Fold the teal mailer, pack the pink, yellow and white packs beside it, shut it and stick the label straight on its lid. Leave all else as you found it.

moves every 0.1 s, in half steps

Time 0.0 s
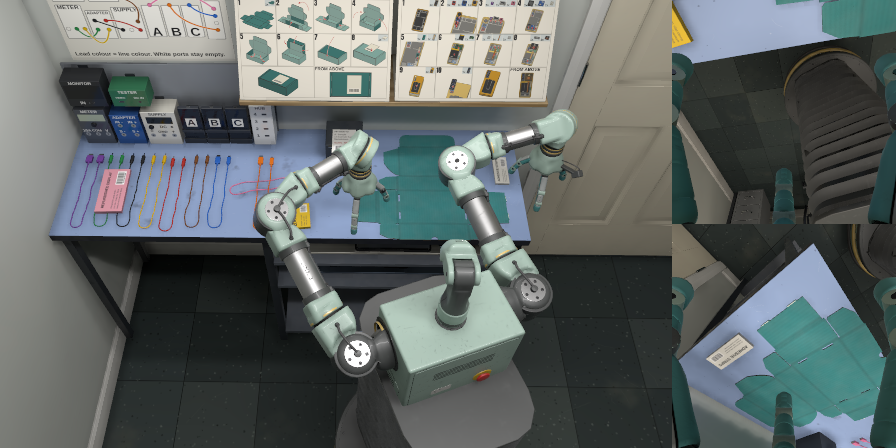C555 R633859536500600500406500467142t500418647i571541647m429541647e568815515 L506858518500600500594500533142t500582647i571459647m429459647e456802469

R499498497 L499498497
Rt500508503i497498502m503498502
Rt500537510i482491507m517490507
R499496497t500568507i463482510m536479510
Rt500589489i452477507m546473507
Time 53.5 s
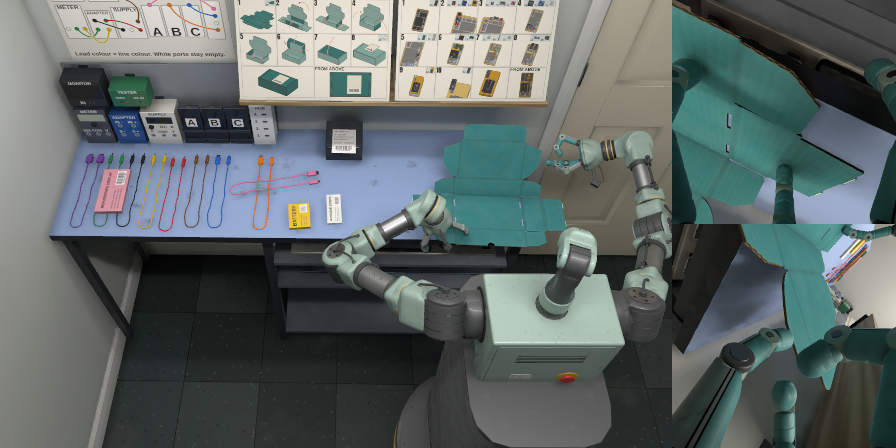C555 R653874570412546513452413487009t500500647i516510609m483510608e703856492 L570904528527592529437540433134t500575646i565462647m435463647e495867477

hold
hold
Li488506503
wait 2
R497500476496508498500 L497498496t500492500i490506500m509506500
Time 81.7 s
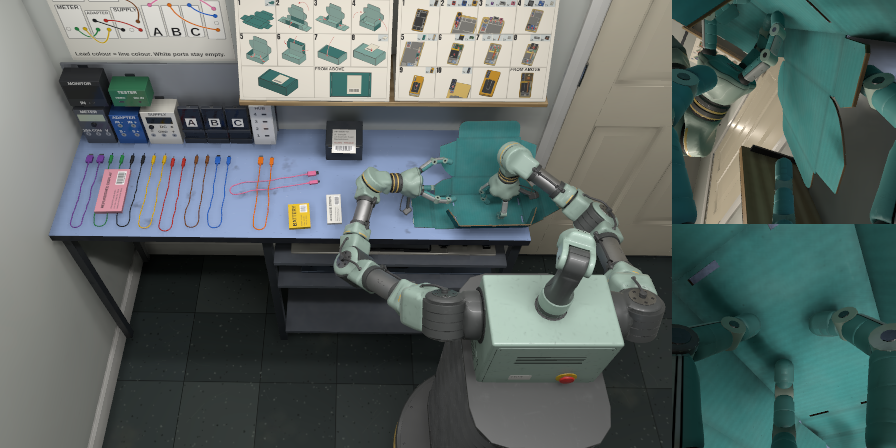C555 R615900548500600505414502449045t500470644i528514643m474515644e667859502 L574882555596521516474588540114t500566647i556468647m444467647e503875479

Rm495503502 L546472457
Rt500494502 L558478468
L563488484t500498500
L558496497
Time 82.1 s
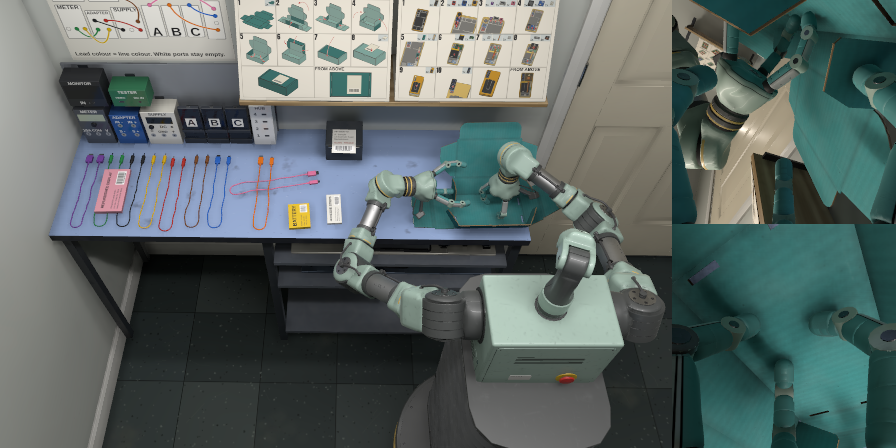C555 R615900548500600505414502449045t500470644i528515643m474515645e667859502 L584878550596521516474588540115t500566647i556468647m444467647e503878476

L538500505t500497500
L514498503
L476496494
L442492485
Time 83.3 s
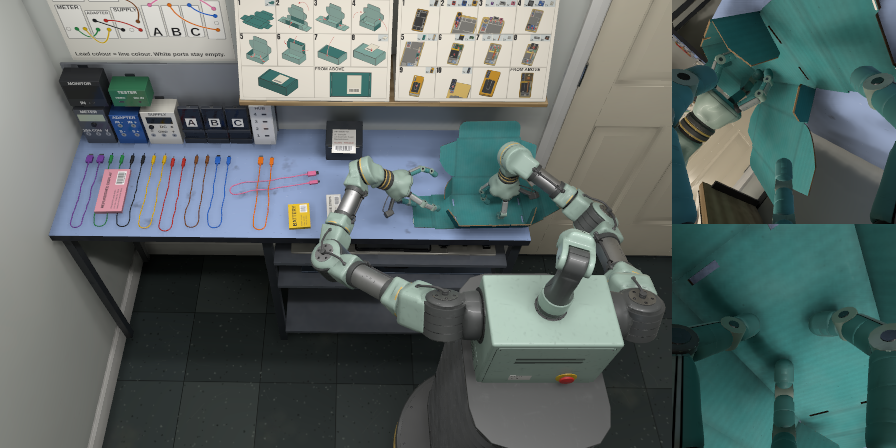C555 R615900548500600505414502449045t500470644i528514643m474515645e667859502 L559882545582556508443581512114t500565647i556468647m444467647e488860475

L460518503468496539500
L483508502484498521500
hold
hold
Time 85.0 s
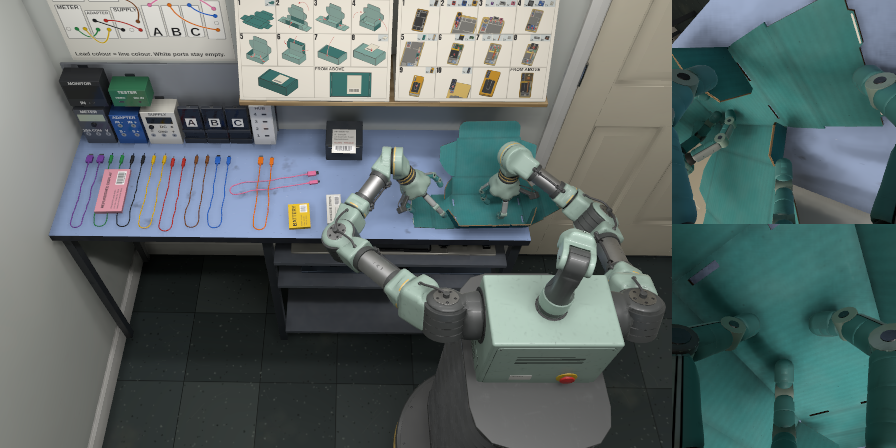C555 R615900548499600505414502449045t500470645i528515643m474515645e667859502 L562890545559581501419559500115t500566646i556468647m444467647e494853484

L468474501498500431500
L466472500501500430500t500498501
L468470501501500430500t500497501e499554468
L470468500501500430500t500495501
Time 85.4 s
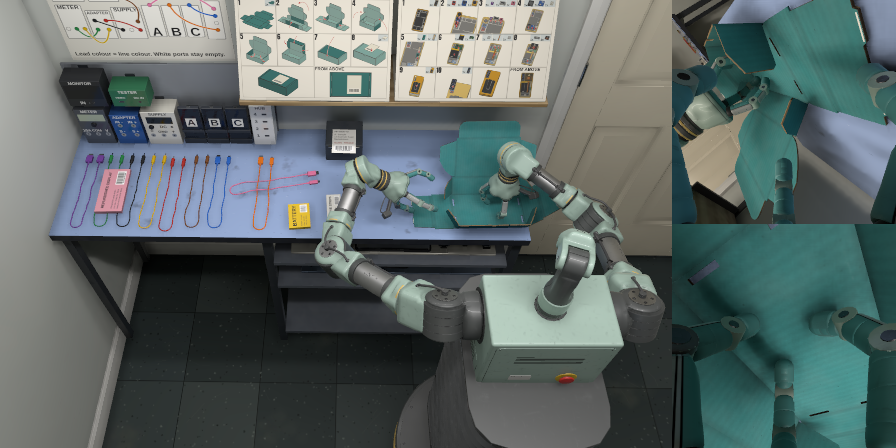C555 R615900548500600505414502449045t500470645i528514643m474515645e667859502 L556885545586550500450586500117t500569646i556468647m444467647e491861477

L475468500500500432500
L488468501501500439500t500492501
L502470501502500449500t500491501
L521476500501500464500t500490501
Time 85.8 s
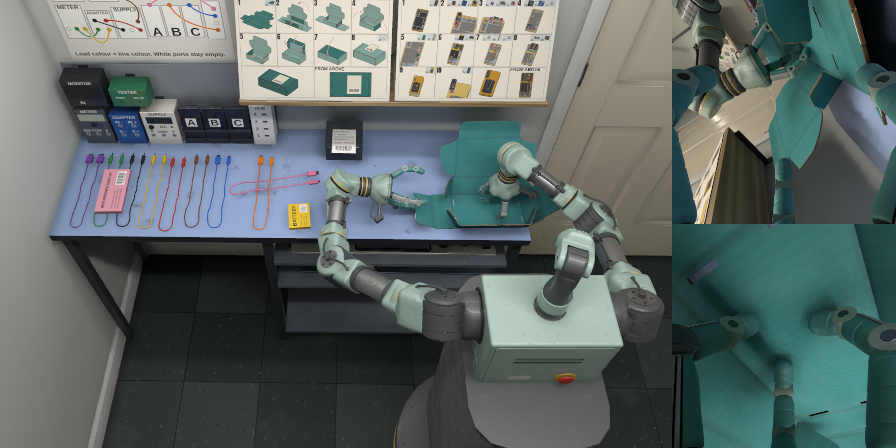C555 R615900549500600505414502449045t500469645i528514643m474515645e668859502 L551878545598517501483598500115t500566646i556468647m444467647e493867474

L532484499501500478500
L536502501
L531518501500500496500t500504501
L522522501t500509501
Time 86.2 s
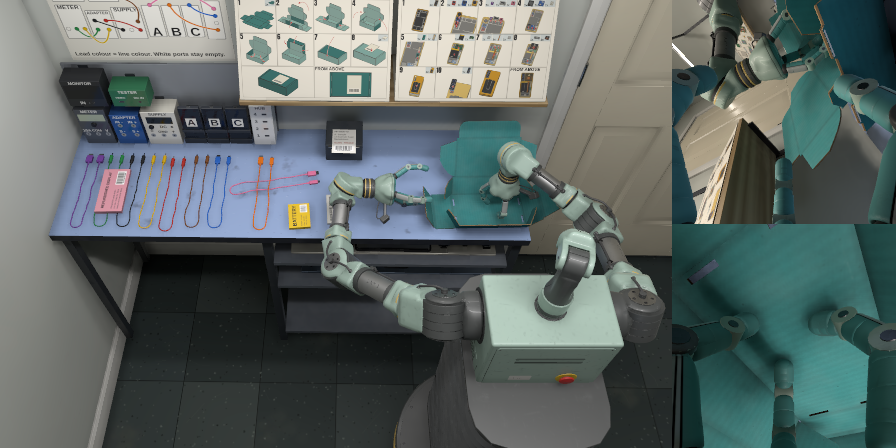C555 R615900548500600505414502449045t500469645i528514643m474515645e667859502 L556877545600509501491600501104t500550647i556468647m444467647e495870475

Lt500515500
Lt500522499
Lt500526499
Lt500529498
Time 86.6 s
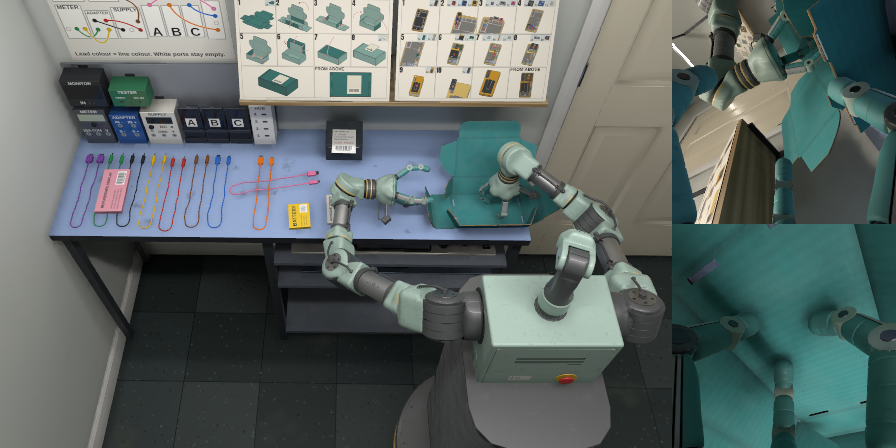C555 R615900548500600505414502449045t500469645i528514643m474515645e667859502 L556877545600508501492600501102t500547647i556468647m444467647e496871475

L511514501499500502500t500532497
L511516501t500535495
Lt500537494
Lt500538493
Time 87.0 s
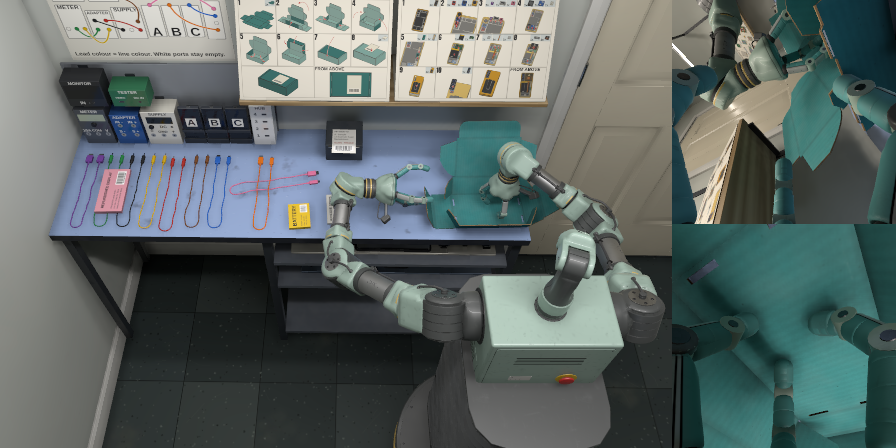C555 R615900548500600505414502449045t500469645i528514643m474515645e667859502 L556876545600509501491600501105t500552647i556468647m444467647e495870475

Lt500539492
L513522500t500541491
Lt500542490
L513520500
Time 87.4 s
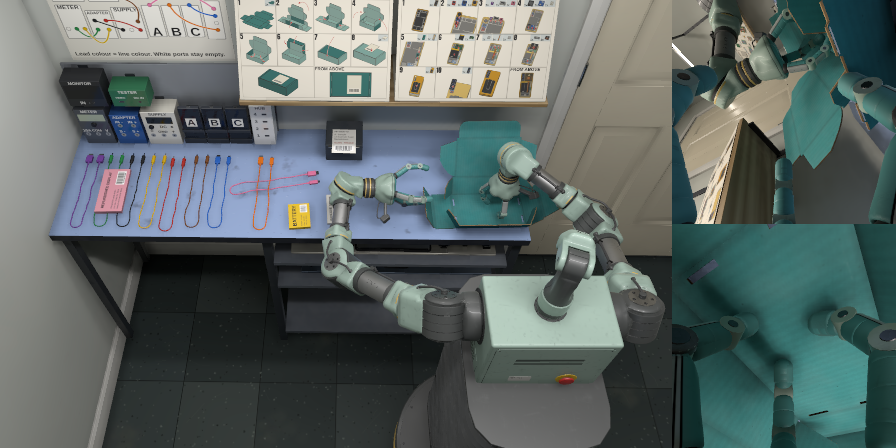C555 R615900548500600505414502449045t500469645i528514643m473515645e667859502 L556876545600509501491600501108t500556647i556468647m444467647e495870475

L513504500t500542489
L509488500499500502500t500541489
L496482500t500538489
L481490501
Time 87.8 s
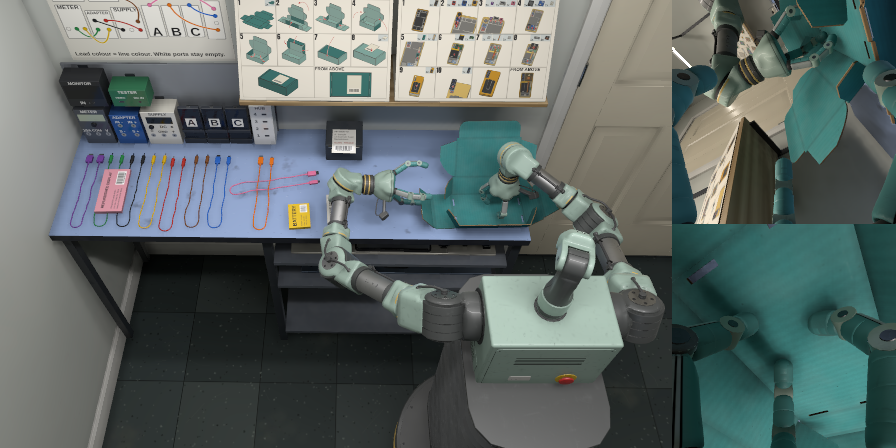C555 R615900548500600505414502449045t500469645i528514643m474515645e667859502 L554872545599512501488599500125t500581643i556468647m444467647e493868475

L470510500499502497500t500516493
L457522500t500496502
R506526497501502498500 L462542498501500503500t500476509
L480552499501500507500t500472509
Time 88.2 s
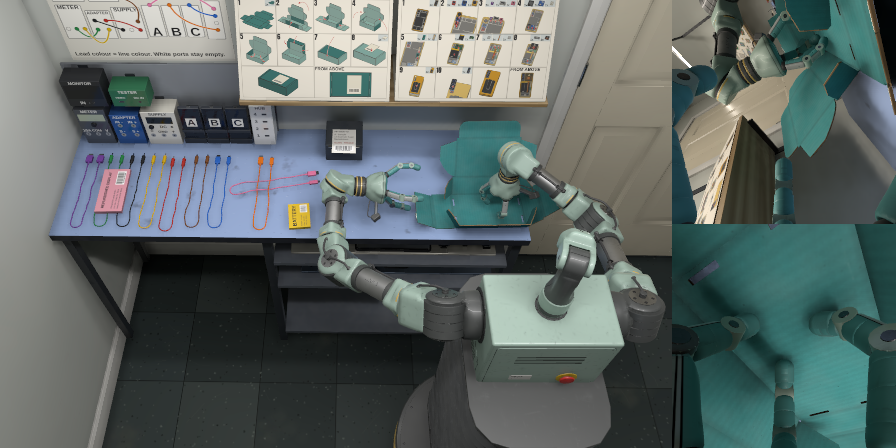C555 R615900549500600505414502449045t500470645i528515643m474516645e667859502 L548876545599511500489599500129t500587641i556468647m444467647e493867475

L506548501500500509500t500478506
L525538500500500509500
L540522501
L543512500500500504500
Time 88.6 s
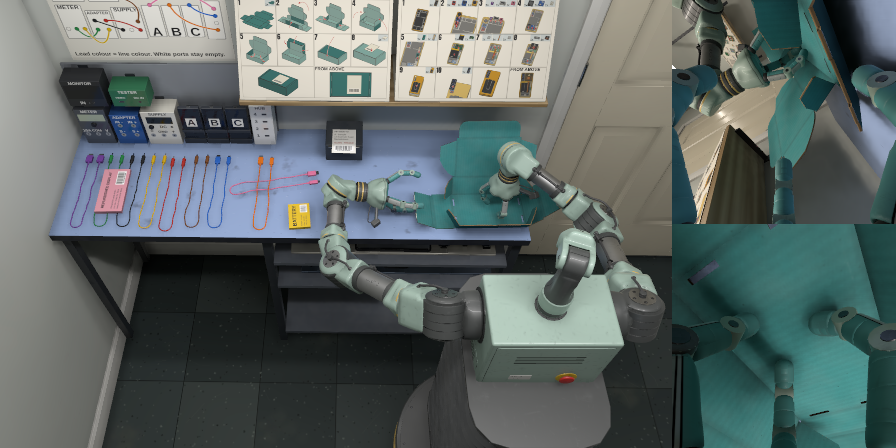C555 R615900549500600505414502449045t500469645i528514643m474516645e667859502 L551884545599516500484599500114t500565647i556468647m444467647e494869475

L531502501
hold
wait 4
L502500501
hold
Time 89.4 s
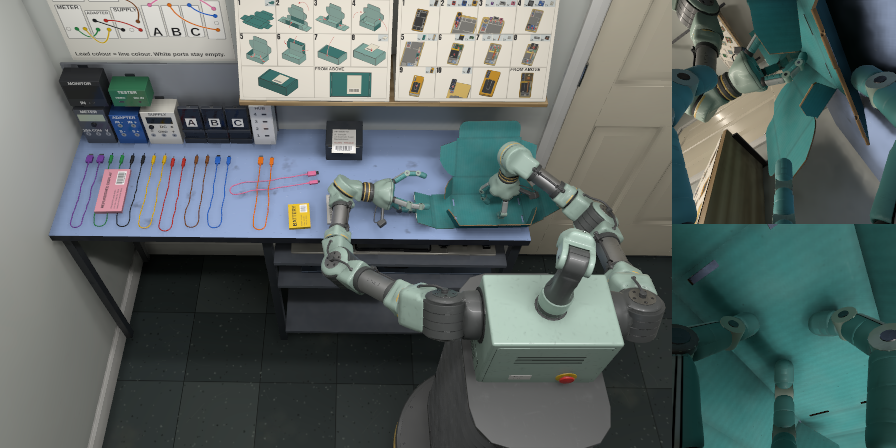C555 R615900549500600505414502449045t500469645i528514643m474515645e667859502 L554885545599517500483599500114t500565647i556468647m444467647e495870475

hold
hold
L518496501
L536492501501500503500
L555496500500500509500
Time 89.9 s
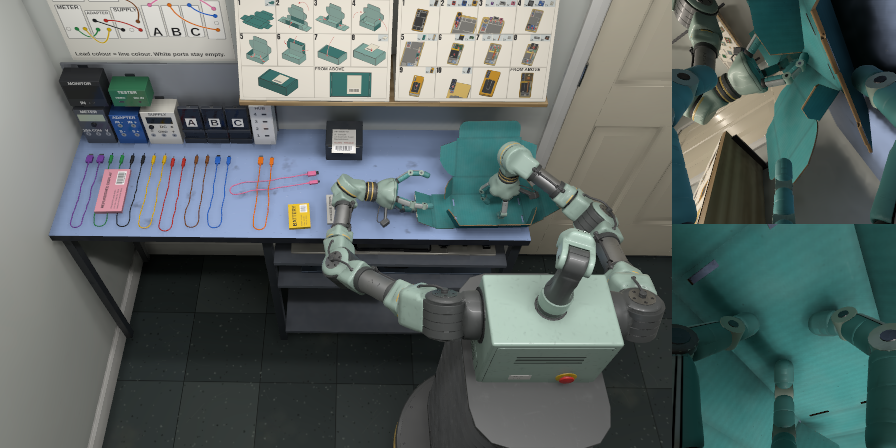C555 R615900549500600505414502449045t500469645i528514643m474515645e667859502 L558884545598518500482598500114t500565647i556468647m444467647e496870475

L561500501500500513500
L557500499500500513500
L547492501t500499500
L537478499
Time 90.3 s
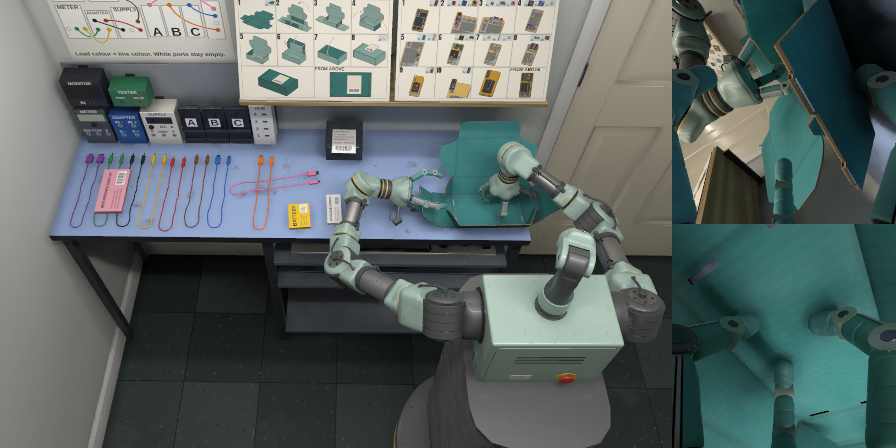C555 R615900549500600505414502449045t500469645i528514643m474515645e667859502 L567884545597525500475597500116t500567646i556468647m444467647e497871476

L531468501499500497500t500497500
L531462501499500493500
L536466501500500487500t500496501e522518505
L541472499501500478500t500496501
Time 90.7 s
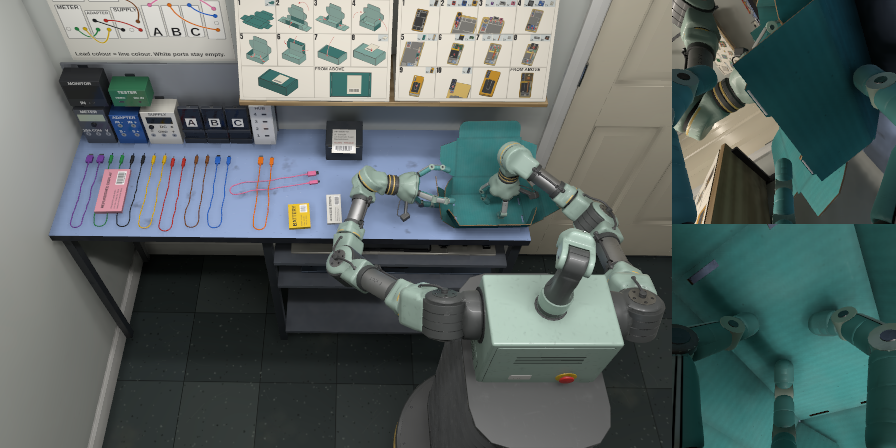C555 R615900549500600505414502449045t500469645i528514643m474515645e667859502 L572878545598520500480598500115t500566646i556468647m444467647e498871477

L544478499500500470500
L543484500500500475500
L541490499t500498500
L530496500
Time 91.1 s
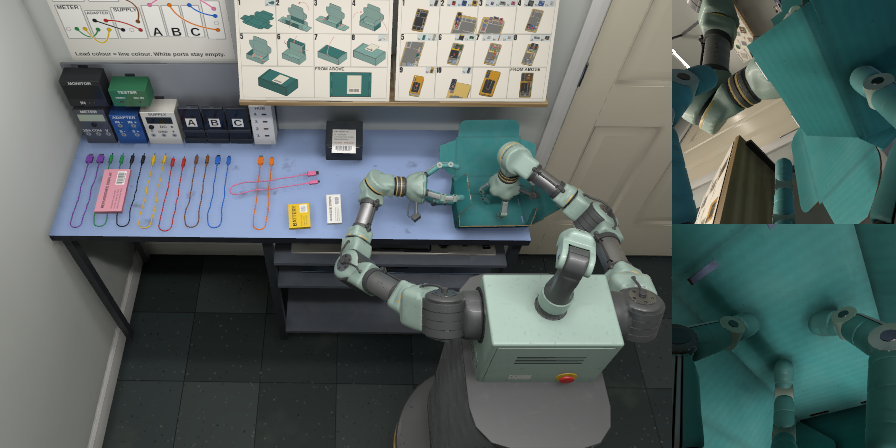C555 R615900549500600505414502449045t500469645i528514643m474515645e667859502 L579875545600508500492600500114t500565647i556468647m444467647e504877477

L512498499
L482504499
L453510499
L428516500500500504500
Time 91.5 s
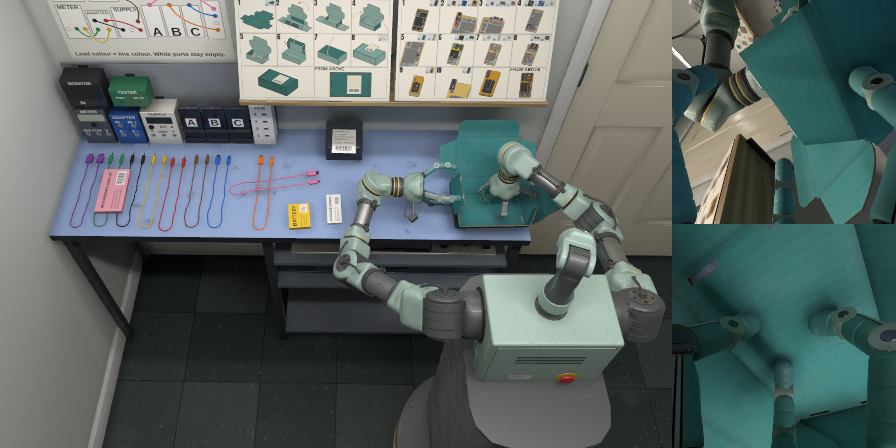C555 R615900549500600505414502449045t500469645i528514643m474515645e667859502 L574876545600508500492600500113t500563647i556468647m444467647e503876477

L419516499495498509500
L438510496472496510500
L466504495447490510500t500501500
L487502495427488509500t500502500
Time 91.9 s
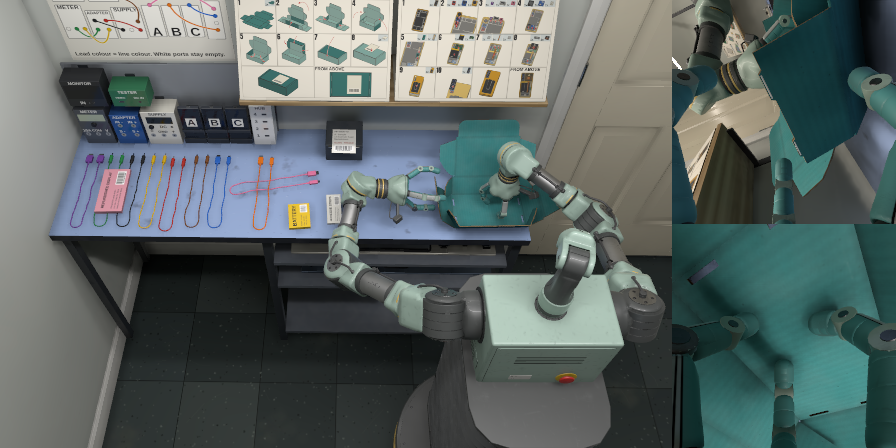C555 R615900549500600505414502449045t500469645i528514643m474515645e667859502 L564878545599514502486597480113t500563647i556468647m444467647e497872475

L492502498423486508500
L491506500421486507500
L490510501423486508500
L489516503422486510500m500501500
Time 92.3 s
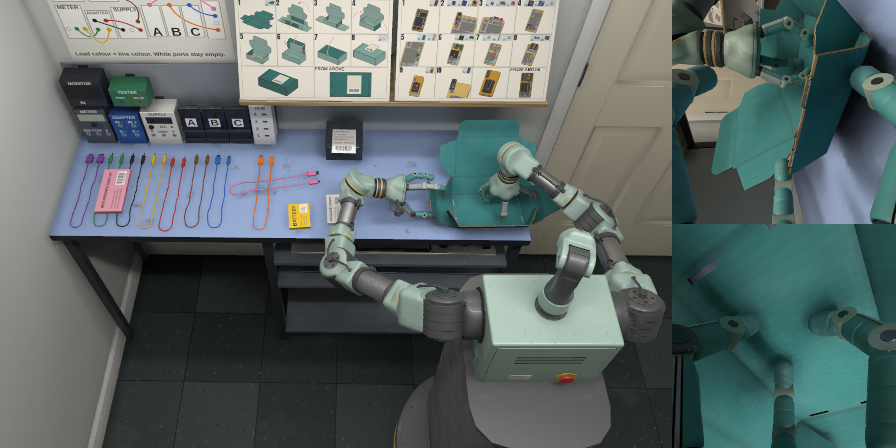C555 R615900549500600505414502449045t500469645i528514643m474515645e667859502 L562880545598520502486575435114t500565647i556468647m444467647e494869474

L494520506425486509500
L520528506443490505500
L546536504464494503500
L546530500
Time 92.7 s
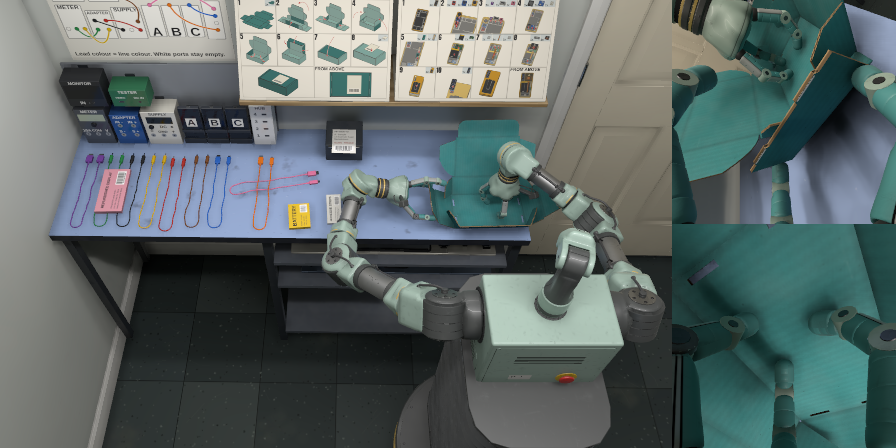C555 R615900549500600505414502449046t500469645i528514643m474516645e667859502 L565885546597524500488550414116t500565647i556468647m442464646e495868476

L528518499493498501500m502507501
Lm502504501
Lm501501500
Lm500499500
hold
Lt500507499i506496499m493495499
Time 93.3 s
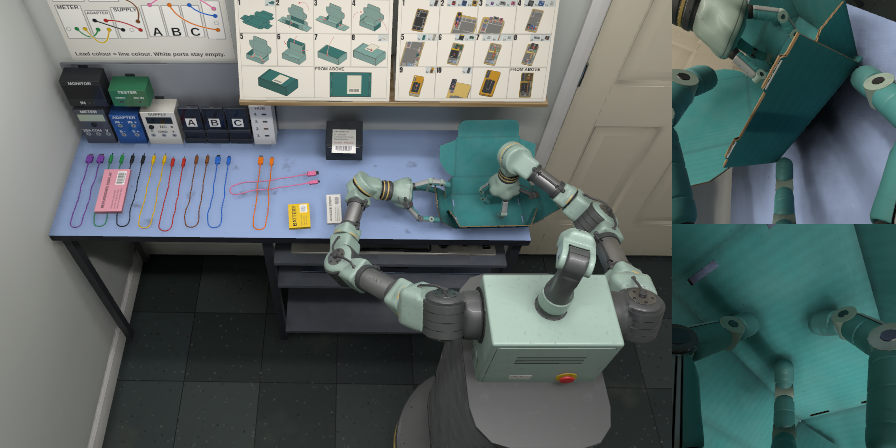C555 R615900549500600505414502449046t500469645i528514643m474516645e667859502 L567886546597524501488549413113t500565647i556468647m444468647e497870476

Lt500522495i520489495m480488495
Lt500535487i531482488m469482488
Lt500532484i531482483m469482483
Lt500521487i521488486m479488486
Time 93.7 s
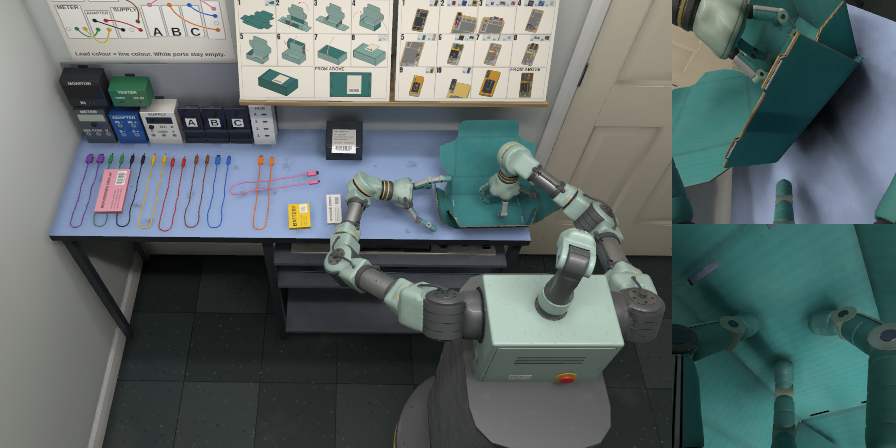C555 R615900549500600505414502449046t500469645i528514643m474516645e667859502 L567886546597524501488549413142t500598635i586451637m414451637e497870476

Lt500511492
hold
hold
L534502500t500500499e518516505
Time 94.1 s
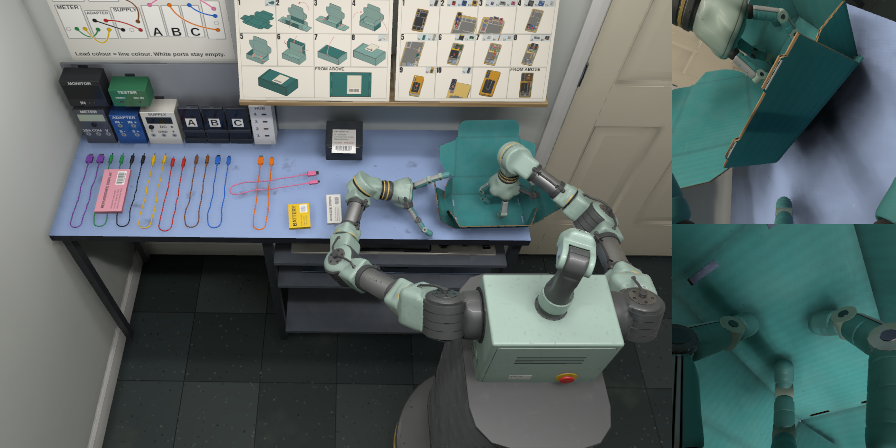C555 R615900549500600505414502449046t500469645i528514643m474516645e667859502 L567886546597524501488549413142t500609627i596445629m404445629e497870476

L564504500
L589506500
L586504501
L572502502
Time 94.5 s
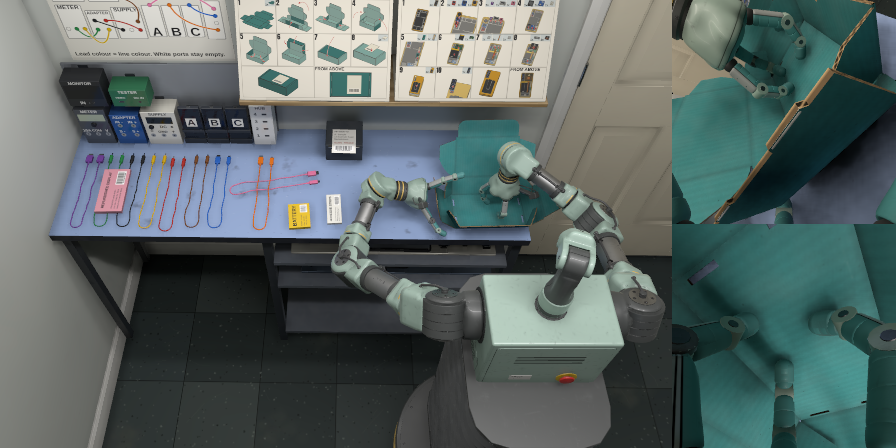C555 R615900549500600505414502449046t500469645i528514643m474516645e667859502 L580887546597524500488549414142t500609627i596445629m404445629e502874478

L555500500
L543498500
L537498499
L527498501
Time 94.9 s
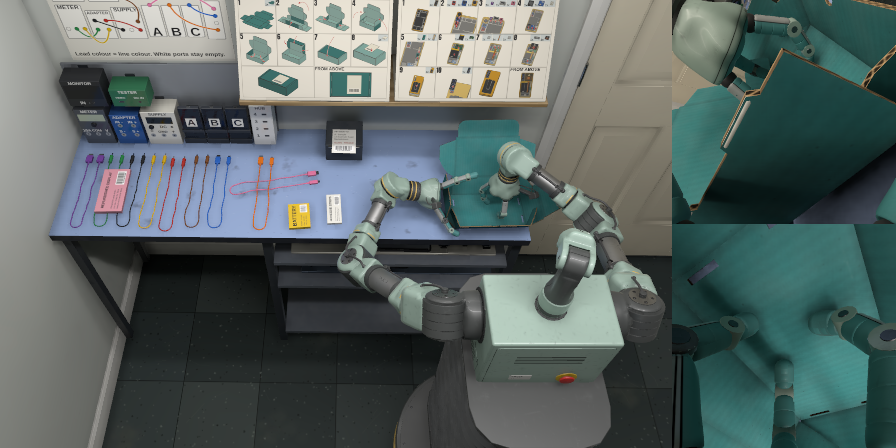C555 R615900549500600505414502449046t500469645i528514643m474516645e667859502 L588887546597524501488549413142t500609627i596445629m404445628e506876480

Lm501500500
hold
L503500499
hold
Lt500496504i495502503m500501500
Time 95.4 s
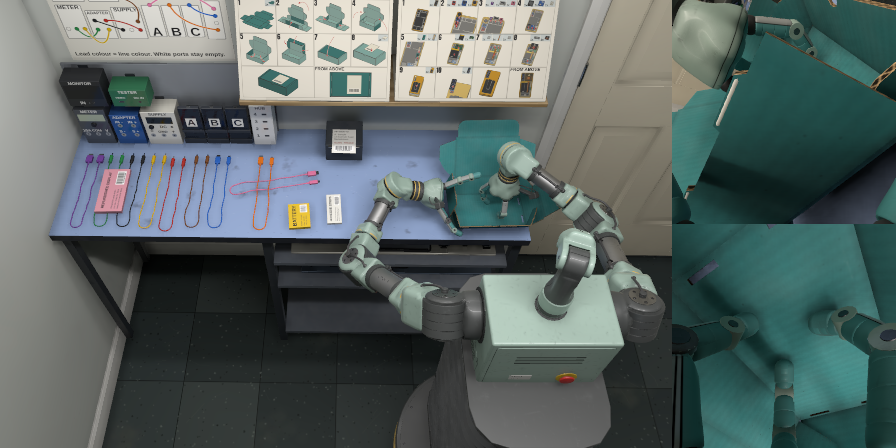C555 R615900549500600505414502449046t500469645i528514643m474516645e667859502 L590887546597524501489549413142t500609627i596445629m406445630e507876480

Lt500488510i488507508
Lt500500499m499500500
Lt500503497i490506507
Li490506508
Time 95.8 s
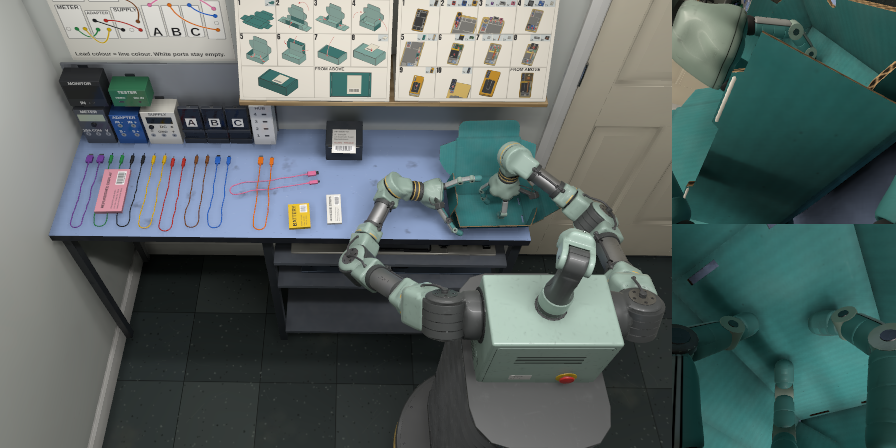C555 R615900549500600505414502449046t500469645i528514643m474516645e667859502 L590887546597524501488549413142t500607628i583452638m404445629e507876480

Li490506508m500500499
Li490505507
Li490506505
Li490506503m499499499
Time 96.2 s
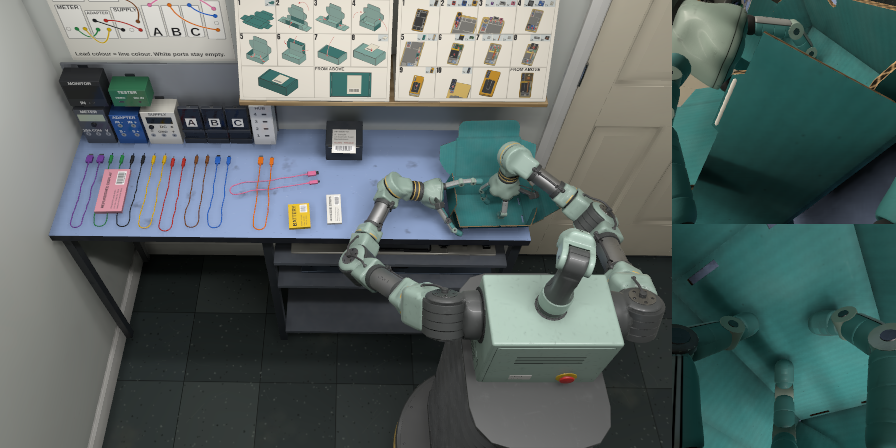C555 R615900549500600505414502449046t500469645i528514643m474516645e667859502 L590887546597524501488549413142t500608628i570459646m407447630e507876480

Lt500495503i493504502m506503505
Li497502502
L502498501t500494505i497502503m509505507
L500496500i497502502
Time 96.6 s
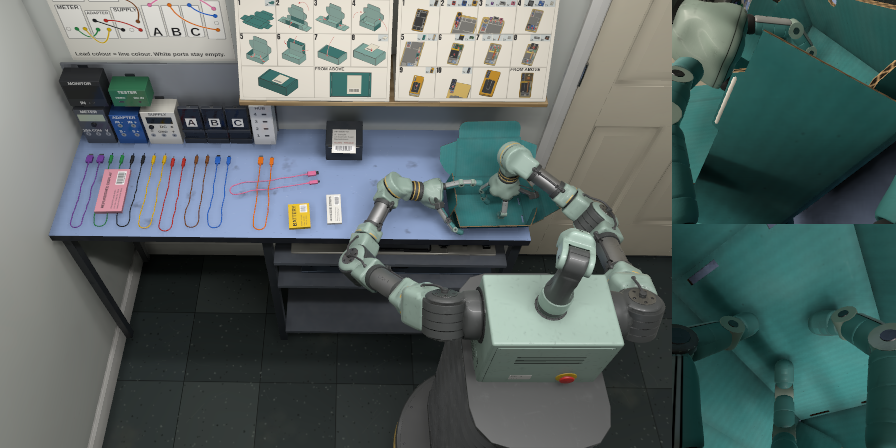C555 R615900549500600505414502449046t500469645i528514643m474515645e667859502 L589888546597524501489549413142t500603631i565463649m410448633e507876480

hold
L501494498t500497503i498501501m506503504
L500494500t500496502i498501500m505503503
L498494499t500496502i498501500m505503503
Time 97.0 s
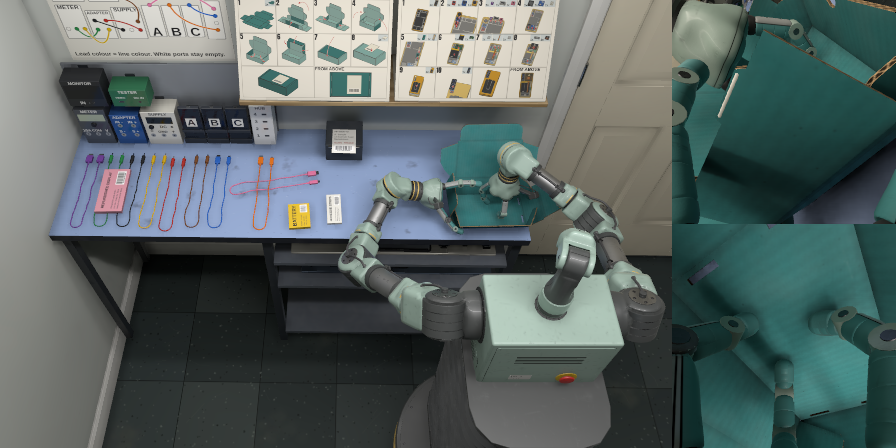C555 R615900549500600505414502449046t500469645i528514643m474516645e667859502 L589887546597524501489549413142t500601633i562464650m413450635e506876480

L498494499t500496503i498501500m505503503
L498494499
L498494499t500496503i498501500m505503503
L498492499
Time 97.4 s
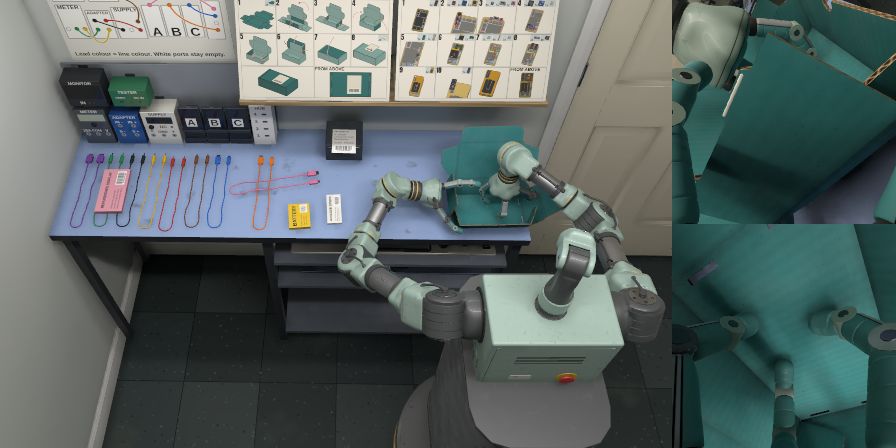C555 R615900549500600505414502449046t500469645i528514643m474516645e667859502 L588887546597524500488549414142t500599635i560466650m415452636e506875480

L497492501t500495503i498501500m506503504
hold
L498494499t500495503i497502500m507504505
L498494499t500494504i495503500m508504505
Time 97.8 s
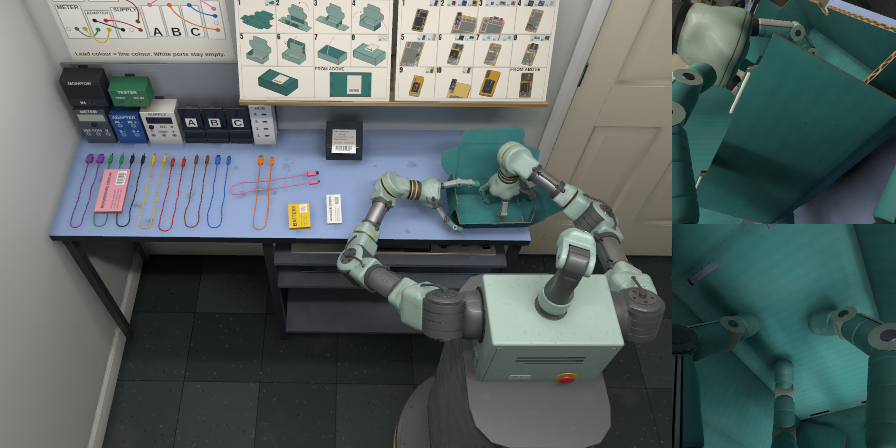C555 R615900549500600505414502449046t500469645i528514643m474516645e667859502 L588886546597524501489549414142t500597636i557467650m417453637e505875480

L498494499t500493504i494503500m510505506
L498494499t500492504i494503500m511506506
L498492499t500491505i493504500m513507507
L498492499t500489506i492505499m515508508
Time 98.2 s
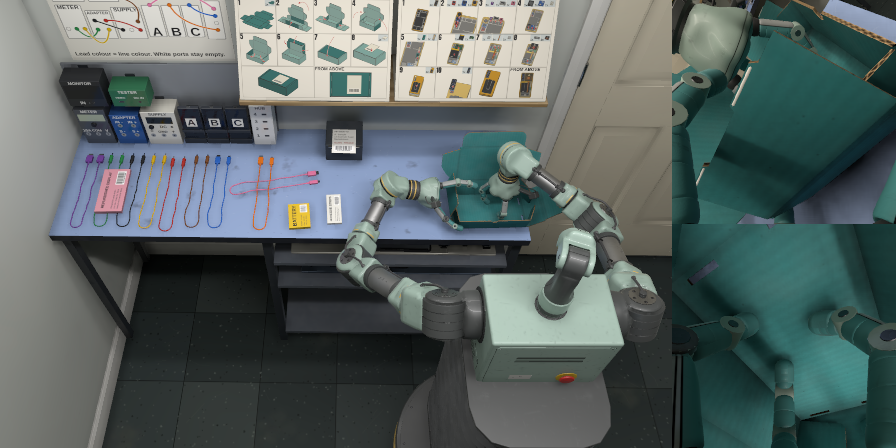C555 R615900549500600505414502449046t500469645i528514643m474516645e667859502 L587886546597524500488549413142t500593639i549472650m420455640e505875480

L498492499t500489506i492505499m516509508
L498492499t500488506i494504500m516509508
Li495503500m516510507
Lt500488505i495503500m516511507
